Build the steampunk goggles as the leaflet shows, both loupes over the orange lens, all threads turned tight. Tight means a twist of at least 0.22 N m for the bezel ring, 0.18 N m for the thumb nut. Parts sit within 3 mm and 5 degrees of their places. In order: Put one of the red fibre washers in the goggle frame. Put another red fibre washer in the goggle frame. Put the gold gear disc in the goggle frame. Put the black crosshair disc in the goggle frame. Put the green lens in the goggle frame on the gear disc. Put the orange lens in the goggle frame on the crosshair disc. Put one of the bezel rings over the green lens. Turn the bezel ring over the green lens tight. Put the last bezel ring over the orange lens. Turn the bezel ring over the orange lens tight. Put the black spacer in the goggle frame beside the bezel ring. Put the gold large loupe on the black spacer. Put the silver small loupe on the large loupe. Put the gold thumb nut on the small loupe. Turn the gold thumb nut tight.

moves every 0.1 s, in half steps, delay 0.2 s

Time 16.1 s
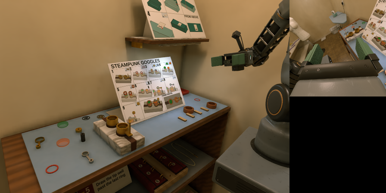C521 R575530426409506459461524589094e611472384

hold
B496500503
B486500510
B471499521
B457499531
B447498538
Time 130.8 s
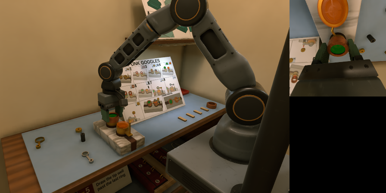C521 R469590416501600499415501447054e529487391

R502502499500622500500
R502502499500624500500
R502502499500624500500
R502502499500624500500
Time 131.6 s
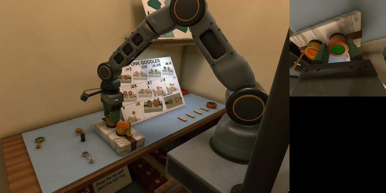C521 R468590416501600499476501597054e529488391

R501502497500554500500
hold
hold
R501502497500500500500
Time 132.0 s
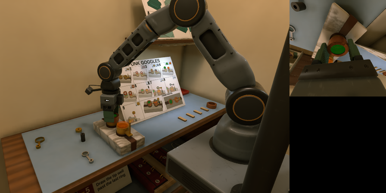C521 R468590416501600499519500598054e529488391

hold
R501502497500500500510
R501502497500498500507
hold
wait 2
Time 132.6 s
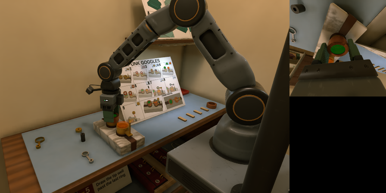C521 R468590416501600499519500598057e529488391

R500500500
R500500500500494500500
R500500500500458500500
R500500500500418500500
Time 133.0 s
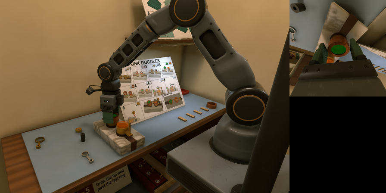C521 R468590416501600499517500598064e529488391

R500500500500394500500
R502500499500382500500
R502500499500378500500
R502498499500376500500
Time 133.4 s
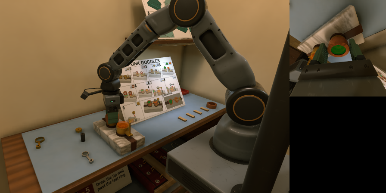C521 R469590415502600500441501580061e529488391

R500500500500378500500
R502500499500376500500
R503500501500376500500
R503500501500376500500
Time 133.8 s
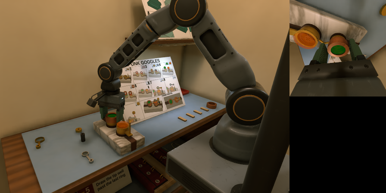C521 R469590415501600500400501504061e529488390

R503500501500378500500
R501500502500378500500
R501500502500378500500
R501500502501376497500
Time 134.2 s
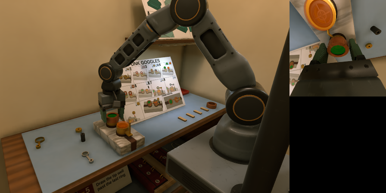C521 R469590416501600500426500433061e529487391

R501500502501376497500
R501500502500376500500
R500500504500378500500
R499500503500378500500
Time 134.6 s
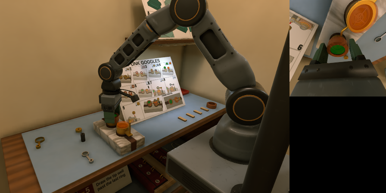C521 R469590416502600500506500400061e529487391

R498500501500376500500
R498500501500380500500
R498500501500394500500
R498500501500412500500
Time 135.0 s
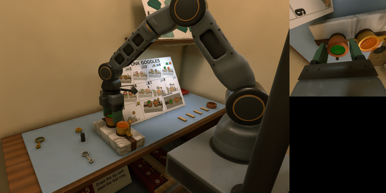C521 R469590416501600500581499441061e529488391

R500500500500448500500
R500500500500480500500
hold
hold
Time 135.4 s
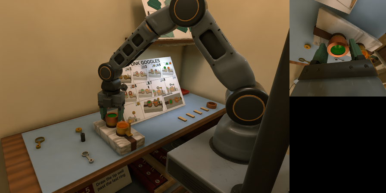C521 R469590416501600500598499479061e529488391

R500498500500502500481
hold
R500500500500500500500
hold
hold
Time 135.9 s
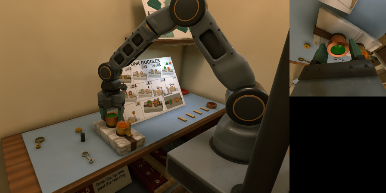C521 R469590416502600500598498478055e529488391

hold
R500500500500506500500
R501500502500542500500
R501500502500582500500
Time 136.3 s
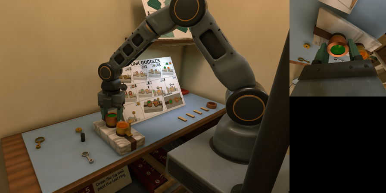C521 R469590416502600500597498477054e529488391

R502500499500608500500
R502500499500618500500
R502500499500622500500
R502500499500622500500
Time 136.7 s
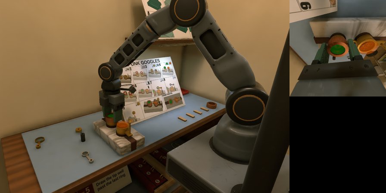C521 R469590416502600499560499420054e529488391

R502500499500624500500
R501500497500624500500
R501500497500624500500
R501500497500624500500
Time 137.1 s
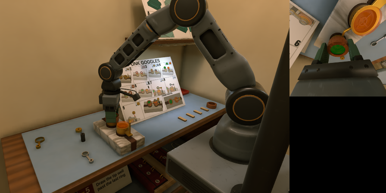C521 R469590416502600499475500403054e529487391

R501500497500622500500
R499500498500622500500
R499500498500622500500
R499500498500624500500
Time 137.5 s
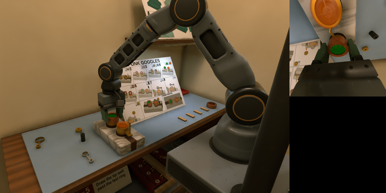C521 R469590416501600499409501458054e529488391

R499500498500624500500
R499500498500624500500
R498500501500624500500
R498500501500624500500
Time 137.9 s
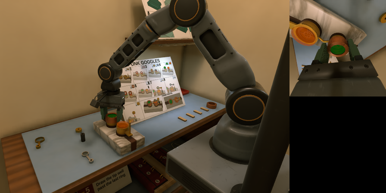C521 R469590416501600499416501554054e529488391

R498500501500622500500
R498500501500620500500
R498500501500608500500
R498500501500590500500
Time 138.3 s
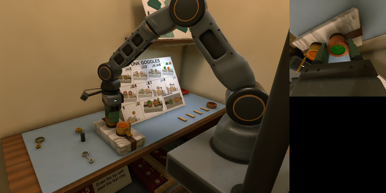C521 R468590416501600500477501597054e528488391

R500500500500552500500
R500500500500520500500
hold
hold
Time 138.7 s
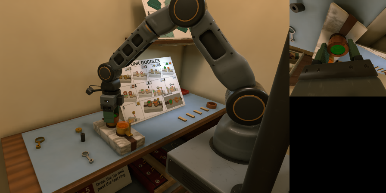C521 R468591416501600500519500598054e529488391

R500500500500498500510
R499500498500498500507
R499500498500500500500
hold
R500500500
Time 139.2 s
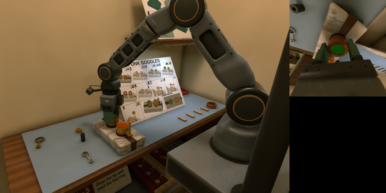C521 R468591416501600500519500598055e528488391

hold
R501500502500494500500
R500500500500468500500
R500500500500434500500
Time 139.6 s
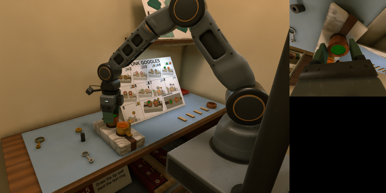C521 R468591416501600500519500598061e528488391

R499500498500404500500
R501500497500386500500
R502500499500378500500
R502500499500378500500
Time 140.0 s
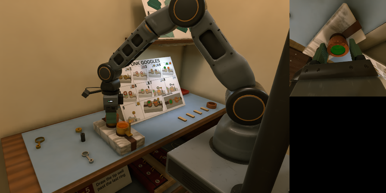C521 R468591416501600500467501594061e528488391

R502500499500378500500
R502500499500378500500
R503500501500378500500
R503500501500376500500
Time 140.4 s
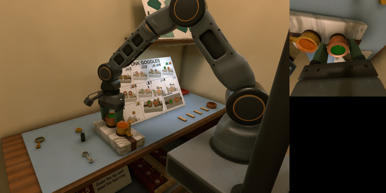C521 R469591415501600500406501534061e529488391

R503500501500376500500
R503500501500376500500
R503500501500376500500
R501500502502378499500
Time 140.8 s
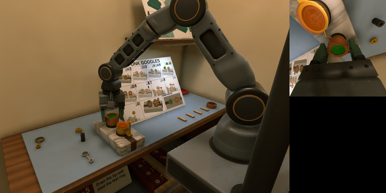C521 R469591416501600499421500439061e529487391

R501500502502378499500
R501500502499380498500
R501500502499398498500
R499500503500424500500
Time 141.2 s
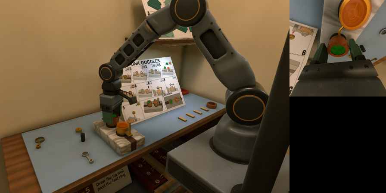C521 R469591416501600500496500400061e529488391

R498500501500458500500
hold
R500500500500498500500
hold
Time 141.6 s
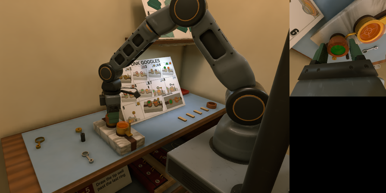C521 R469591416502600499532499405061e529488391

hold
R500500500500500500481
hold
hold
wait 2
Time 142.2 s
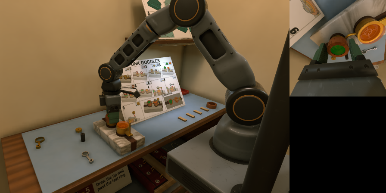C521 R469591416502600499532499405054e529488391

hold
R500498500500508500500
R500500500500540500500
R500500500501576502500
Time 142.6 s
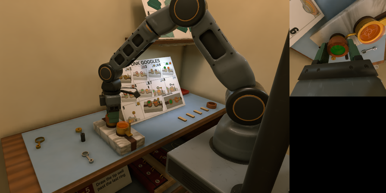C521 R469591416502600499530499405054e529488391

R502500499501602502500
R501500497500616500500
R499500498500622500500
R499500498500624500500
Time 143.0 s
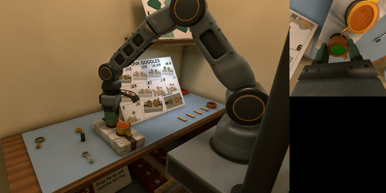C521 R469591416501600499464500407054e529488391

R499500498500624500500
R500500500500622500500
R500500500500622500500
R500500500500624500500
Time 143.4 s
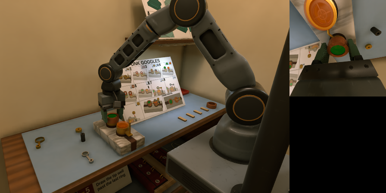C521 R469591416501600499405501469054e529488391

R500500500500624500500
R500500500500624500500
R500500500500622500500
R500500500500620500500
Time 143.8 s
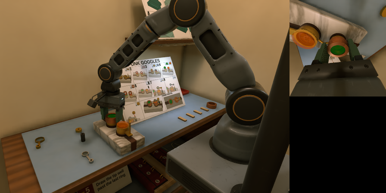C521 R469591416501600500416501555054e529488391

R500500500500606500500
R500500500500584500500
R500500500500548500500
R502500499500520500500
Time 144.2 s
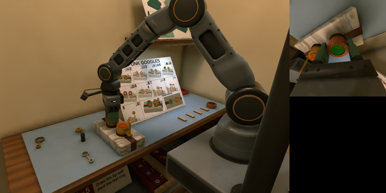C521 R468591416501600500476501597054e528488391

hold
hold
R502500499500504500511
hold
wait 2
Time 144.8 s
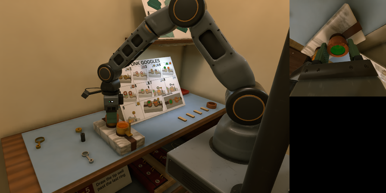C521 R468591416501600500483501599054e528488391

hold
hold
R498494501
R500474500
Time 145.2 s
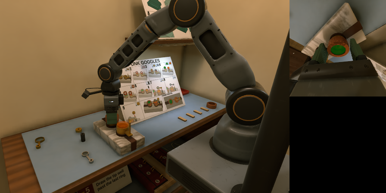C521 R469591416501600500484501599065e528488391

R505454502502500499500
R535442515510506498500
R571444531517512494500
R602456546524516491500
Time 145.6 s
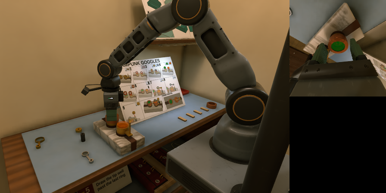C521 R469585416502600501485499599065e533484389

R616472557528518489500
R620490566527518488500
R621502573524516485500
R618510576519514483500
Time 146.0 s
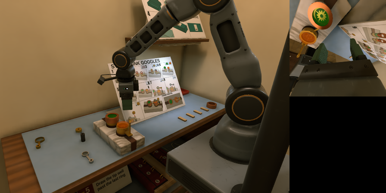C521 R491577426508598518496483598065e548476386

R617516579514514483500
R615518579510516484500
R615518579507520486500
R617516579504524489500
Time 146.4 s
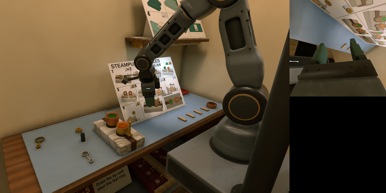C521 R515579441521594528503471596065e554475389

R616516577503528492500
R616514572503532497500
R617514570501536502500
R620516566499538507500
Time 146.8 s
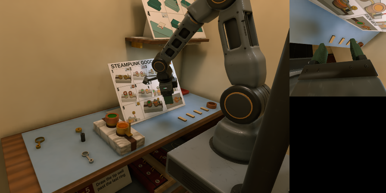C521 R539582456532592525519468593065e558476397

R619520564498540510500
R617524563496544515500
R614524567494548520500
R613524570494550525500
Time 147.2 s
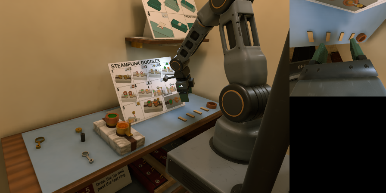C521 R565586471530594513550473582065e565479407

R612524568495550528500
R608524563496546530500
R598522556496542530500
R574526543497532523500
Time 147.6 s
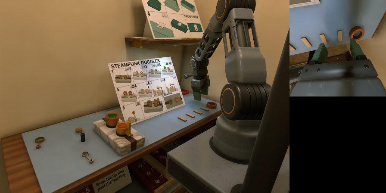C521 R585590483516599501577487563065e577487420

R550530528500520515500
R525528513501510508500
R508524503
R500516500
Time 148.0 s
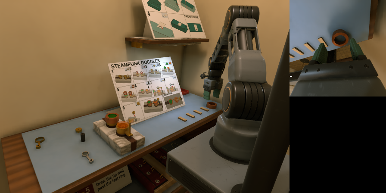C521 R599596491500600498589501546065e585494427

R498510501
hold
hold
hold
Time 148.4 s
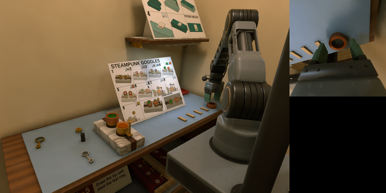C521 R599599491500600499589501545065e586495428

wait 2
R503516492
R505532487
R504536489
R503528497
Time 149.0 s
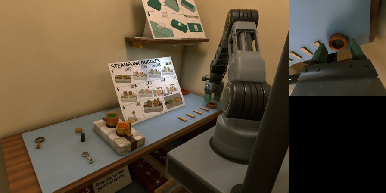C521 R599601490500600499589501546065e586496429

R500514500
R500504500
hold
hold
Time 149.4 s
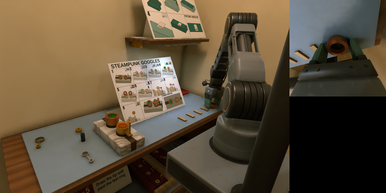C521 R600605489500600499589501546065e587497430

R500500500500500500477
hold
hold
hold
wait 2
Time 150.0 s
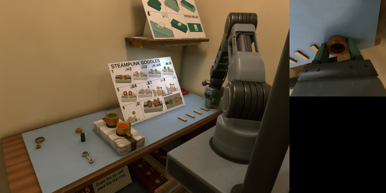C521 R600606489500600499589501546054e587497430

R500494500
R500480500
R490464493500486496500
R472450482499464487500
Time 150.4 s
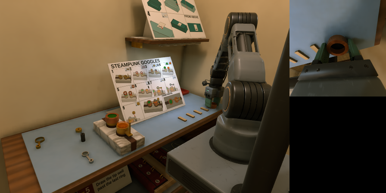C521 R600604489500600499589501546054e586497429

R452446467495440478500
R436450456494424472500
R429458451493414470500
R427464445490410469500
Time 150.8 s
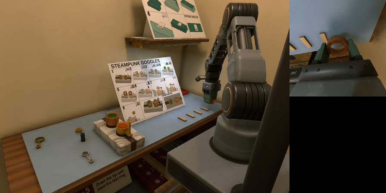C521 R591594483514599499565492576054e578488421

R426472444488412468500
R423478441488412468500
R417482439485412467500
R413482439485412467500
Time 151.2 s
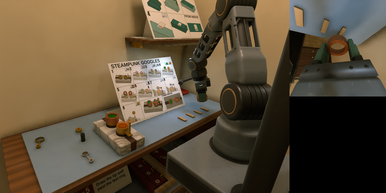C521 R574587470536593509494492600054e568480410

R409482440486410469500
R404480438485410472500
R400480435481408473500
R398478434479408474500
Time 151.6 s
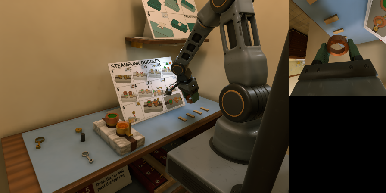C521 R557583459544586525441508580054e560476398

R397478433478406475500
R397480428475406478500
R398484426472408482500
R400486425470410487500
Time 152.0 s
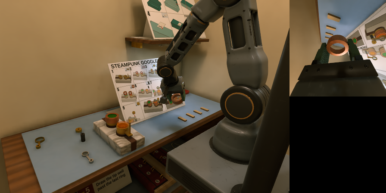C521 R536579445537584540407530523054e558474387

R402488424467410491500
R403488427468412493500
R402486430469412494500
R402486428467412495500
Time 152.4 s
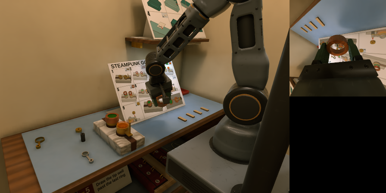C521 R516576430518590539418536456054e559472381

R403486427466410493500
R405486427465412490500
R412488428465416490500
R419492429465420492500
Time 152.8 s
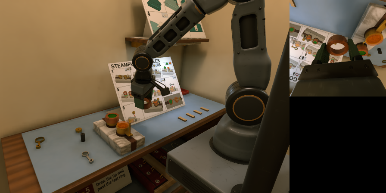C521 R496573415504597523465523409054e556473379

R436498437472434495500
R451506450477450497500
R468514468483470501500
R485520487492486501500
